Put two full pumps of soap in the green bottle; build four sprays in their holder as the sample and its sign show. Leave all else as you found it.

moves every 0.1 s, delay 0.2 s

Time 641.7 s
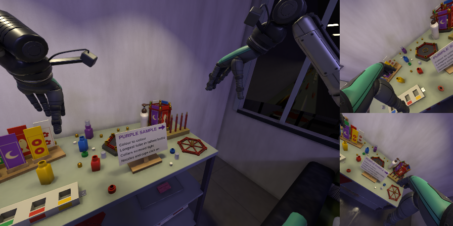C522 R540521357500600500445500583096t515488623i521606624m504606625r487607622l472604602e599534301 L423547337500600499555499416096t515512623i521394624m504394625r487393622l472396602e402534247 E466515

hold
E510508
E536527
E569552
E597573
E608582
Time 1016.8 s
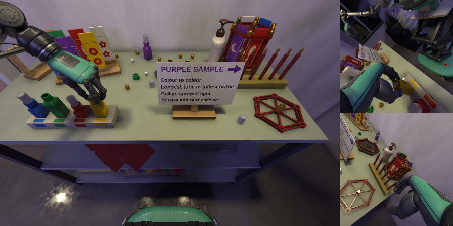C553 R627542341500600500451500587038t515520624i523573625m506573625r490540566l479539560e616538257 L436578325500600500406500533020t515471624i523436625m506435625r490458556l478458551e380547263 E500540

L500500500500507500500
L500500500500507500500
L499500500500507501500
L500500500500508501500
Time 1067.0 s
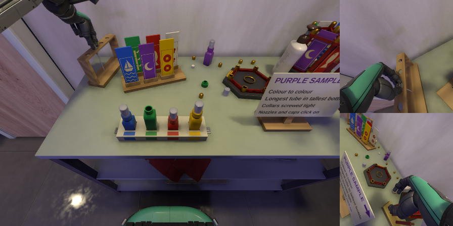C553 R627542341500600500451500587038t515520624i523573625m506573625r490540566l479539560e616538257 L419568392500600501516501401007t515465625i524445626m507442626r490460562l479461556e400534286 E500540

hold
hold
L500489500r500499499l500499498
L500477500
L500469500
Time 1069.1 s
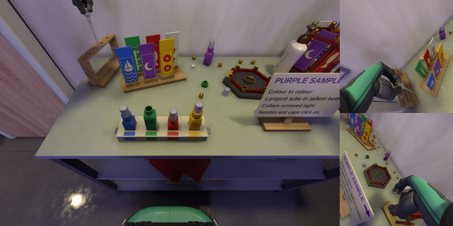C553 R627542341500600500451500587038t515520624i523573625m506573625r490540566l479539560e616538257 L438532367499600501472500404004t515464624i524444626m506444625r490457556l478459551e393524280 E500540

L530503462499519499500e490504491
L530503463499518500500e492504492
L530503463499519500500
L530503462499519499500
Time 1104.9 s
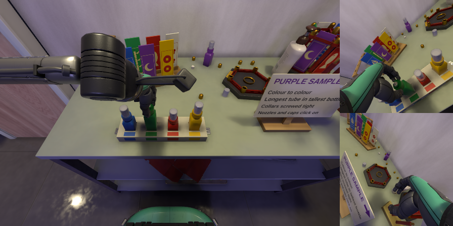C552 R627543342500600500451500587038t515520624i523573625m506573625r490540566l479539560e616538257 L481575312499600500486500401024t515473625i524434625m506434626r490460566l479461560e392528280 E500540

L498500499500548500500t502474491i498509497m499512495r500500497l501500497e473504471
L499499500500551500500t502472490i498512497m499514495
L499499501500550499500t501474491r500500497l501499497
L499499501500550499500t500475491r500500497
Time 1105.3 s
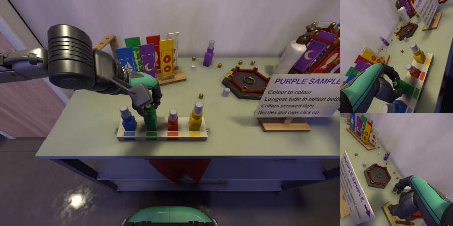C553 R627543342500600500451500587038t515520624i523573625m506573625r490540566l479539560e616538257 L481575311498600499428498430021t517470624i524434625m506434625r490460563l479461557e383530270 E500540

L499499501500549499500i499512496l500500498
L500500500500543499500r500500497l500500498
L500500500500535499500e512504514
L500499500500528500500t499477492i498511497m500512495r500500497l500499498
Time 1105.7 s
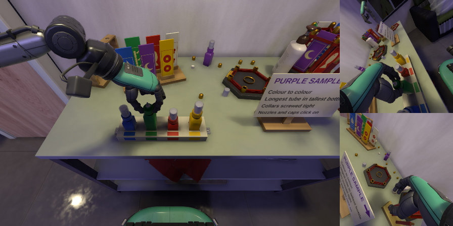C553 R627543342500600500451500587038t515520624i523573625m506573625r490540566l479539560e616538257 L481575312500600500400500492020t517470624i524435625m505435625r491460560l479460555e384534272 E500540

L500499500500524500500t498483494i498508498m500510496l500499498
L500500500500522500500r499499498
L499500500500521501500l500499498
L500500500500521501500
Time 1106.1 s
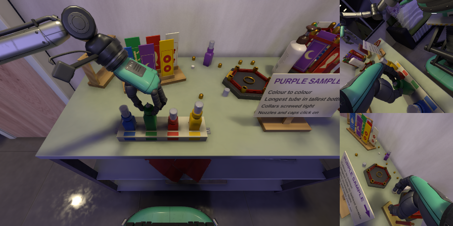C553 R627543342500600500451500587038t515520624i523573625m506573625r490540566l479539560e616538257 L481575312500600500404500529021t516470624i523434625m505434625r490460558l479459552e389535277 E500540

L500500500500521500500r500499499
L500500500500521500500e514499512
L499500500500521501500
L500500500500521501500r500498499
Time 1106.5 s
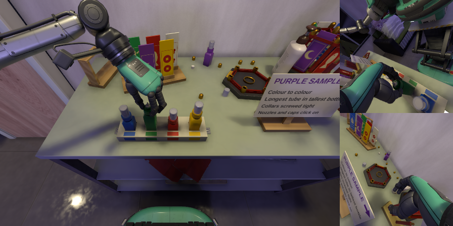C553 R627543342500600500451500587038t515520624i523573625m506573625r490540566l479539560e616538257 L481575312501600500418501557021t515470624i523435625m505434625r490459556l478458551e395536282 E500540

L500500500500521500500
L500500500500521500500
L500500500500521501500
L500500500501521501500t499480493i499509497m501511495
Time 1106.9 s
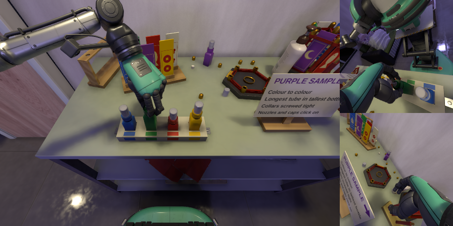C553 R627543342500600500451500587038t515520624i523573625m506573625r490540566l479539560e616538257 L480575312501600500437501578021t515470624i523435625m505434625r490457556l478458551e400536286 E500540

L499500500501520501500t499477492i499511497m501512495e515496509
L499500500500514500500t498475491i499512496m500513495
hold
Lt495475491
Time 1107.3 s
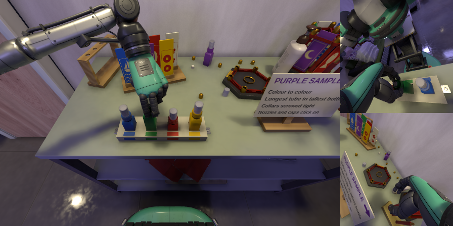C553 R627543342500600500451500587038t515520624i523573625m506573625r490540566l479539560e616538257 L481574312500600500463500593020t518470624i523434625m506435625r490457556l478458551e407536290 E500540

hold
hold
L499500500500506501500
L499500500500513501500
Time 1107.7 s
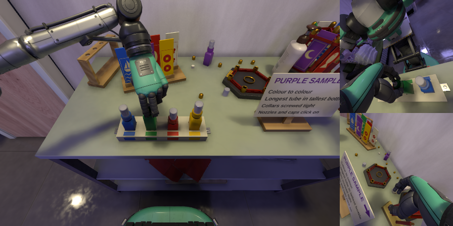C553 R627542342500600500451500587038t515520624i523573625m506573625r490540566l479539560e616538257 L481574312500600500464500593020t518470624i523434625m505435625r490457556l478458551e408536291 E500540

L499500500500515500500t493475491m501512495
L499500500500514500500e509493504
L498500499501510500500
hold
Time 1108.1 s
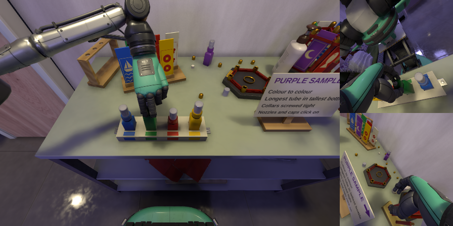C553 R627543342500600500451500587038t515520624i523573625m506573625r490540566l479539560e616538257 L481574312500600499482501598020t518470624i523434625m505435625r490457556l478458551e412535292 E500540

Lt492475490
L499500500
Lt494479493i499510497m500510496
Lt496491498i500504499m500504499
L498499500t500501500i500499500m500499500
Lt500501500
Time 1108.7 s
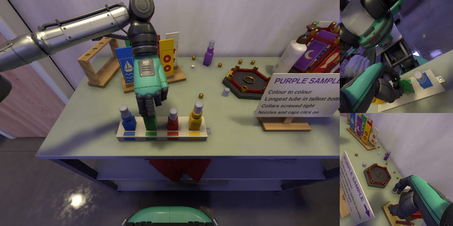C553 R627543342500600500451500587038t515520624i523573625m506573625r490540566l479539560e616538257 L481575312500600500486500599020t518470624i523434625m505435625r490457556l478458551e412534293 E500540

L499499500t499502500i500498500m500498500
L500498500t499502500i500498500m500498500
L500497499t499504500i500495500m500496500
L500490499t498507499i500494500m501494499r500501502l500501501
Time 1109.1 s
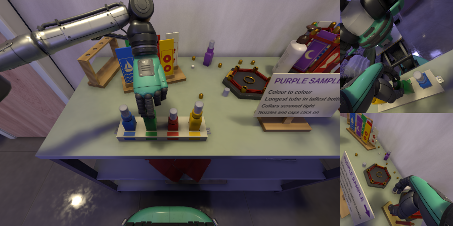C553 R627543342500600500451500587038t515520624i523573625m506573625r490540566l479539560e616538257 L480574312500600500486500599025t519473625i524432625m505433625r490457556l478458551e412534293 E500540

L500480500t498506500i500496500m501495500r500502506l500502505e502485501
L500470500t498504500r500502504l500501504e502475500
L500466500t498501500r500502507l501501506e503476500
L499474511500497500500e507485502
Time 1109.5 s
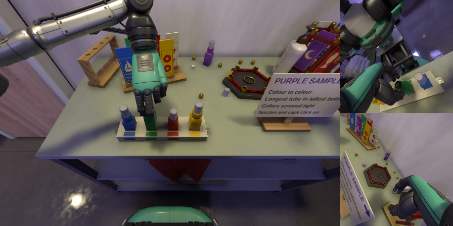C553 R627543342500600500451500587038t515520624i523573625m506573625r490540566l479539560e616538257 L481568312500600500486500599037t517479624i524427625m506427625r490458559l478460553e413528293 E500540

L496487526499493500500t499500500r500501505l501501504e509494503
L494500537499492500500l500500502e513499505
L493510541500492500500e516502506
L494512535501493501500
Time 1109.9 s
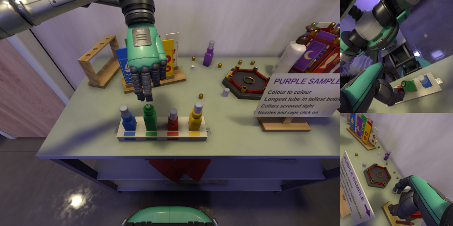C552 R627543342500600500451500587038t515520624i523573625m506573625r490540566l479539560e616538257 L480560318500600500481500598038t515480624i524427625m506427625r490460565l479461558e415524294 E500540

L496509525501495501500
L498505514501497500500
L499502505
hold
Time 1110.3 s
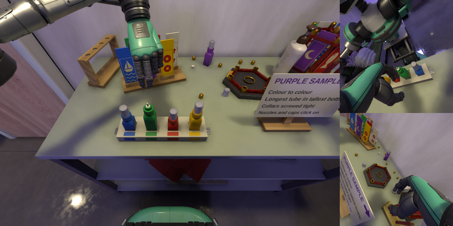C553 R627543342500600500451500587038t515520624i523573625m506573625r490540566l479539560e616538257 L478564333500600499471501596038t515480625i524427625m506427625r490460566l479461559e422525296 E500540

hold
hold
B501495500
B503485500
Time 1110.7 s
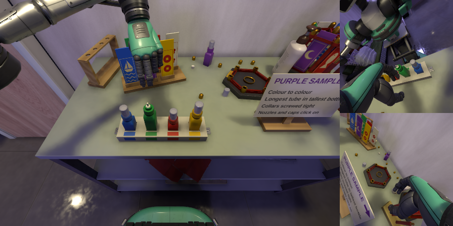C553 R627543342500600500451500587038t515520624i523573625m506573625r490540566l479539560e616538257 L477564333500600500470500595038t515480625i524427625m506427625r490460566l479461559e422526296 E500540

B505472500
B506460500
B508450500
B509444500
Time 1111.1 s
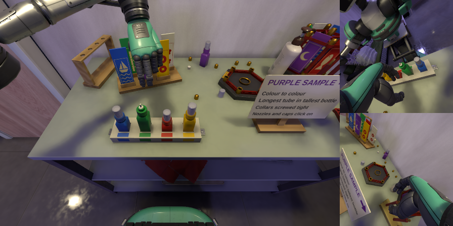C553 R627542342501600500451501587038t515520624i523573625m506573625r490540566l479539560e617538257 L478564333500600500470500595038t515480625i524427625m506427625r490460566l479461559e423526296 E500540

B510440500
B510440500
B510442500
B509447500
